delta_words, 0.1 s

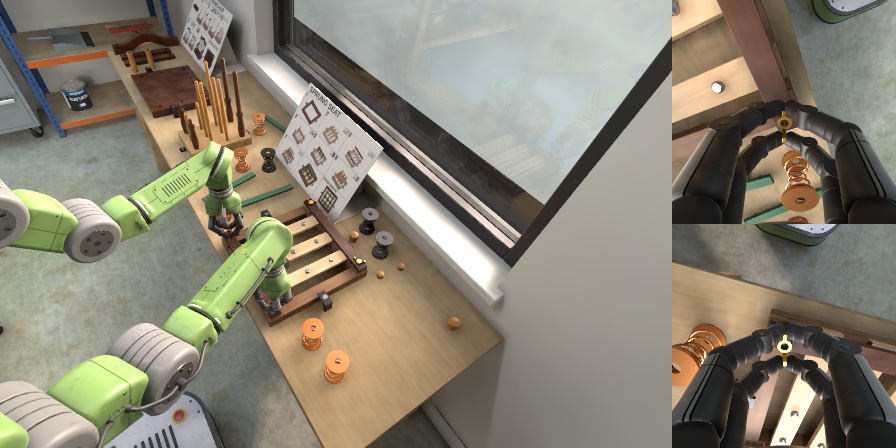R -84 831 454, -2 100 -2, -76 0 64, 0, tips 18 -5 146, 18 8 146, -18 7 146, -18 -6 146. L -234 831 680, 0 100 -2, -98 0 -20, 0, tips 18 7 146, 18 -6 146, -18 -6 146, -18 7 146. Base. Camera 911, 7 75 66, 100 -9 0

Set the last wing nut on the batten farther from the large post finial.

R left 1 down 2 near 1 tipaway 0t500525484i500464476m500464475r500536474 L down 2 near 1 tipaway 0 open 1t500475485i500537474m500536473r500464474 B500500500
